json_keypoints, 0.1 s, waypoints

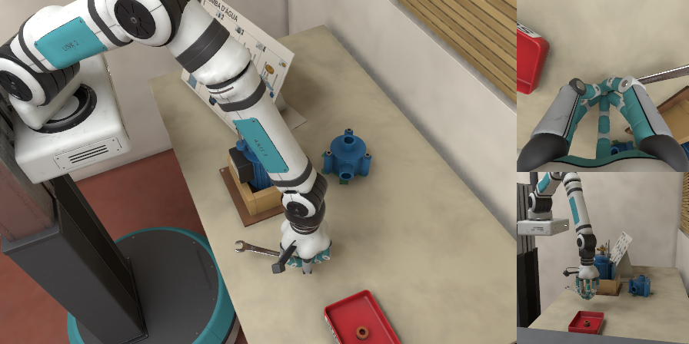R 434 -356 55, 1 0 -100, 36 93 0, 8, tips 0 -10 144, 13 -9 145, 7 12 145, -5 11 144, -11 -2 144. Base. Camera 230 -786 973, 17 60 -78, 93 -37 -8
{"arm": {"points": [432.7, -356.2, 175.5, 428.6, -369.5, 55.4, 438.7, -343.0, 55.5], "thumb": [0.0, -10.4, 143.8], "index": [13.1, -9.3, 145.2], "middle": [7.4, 12.5, 144.7], "ring": [-4.6, 10.7, 144.2], "little": [-11.3, -2.4, 144.1]}, "base": [0.0, 0.0, 0.000]}

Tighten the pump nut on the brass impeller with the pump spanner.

{"arm": {"points": [441.1, -336.3, 206.3, 437.4, -347.7, 86.3, 446.2, -324.6, 86.3], "thumb": [0.0, 5.1, 133.4], "index": [-10.7, 3.7, 126.3], "middle": [-7.3, -9.4, 125.8], "ring": [8.5, -12.0, 125.1], "little": [12.6, 3.7, 125.8]}, "base": [0.7, 0.5, -0.001]}
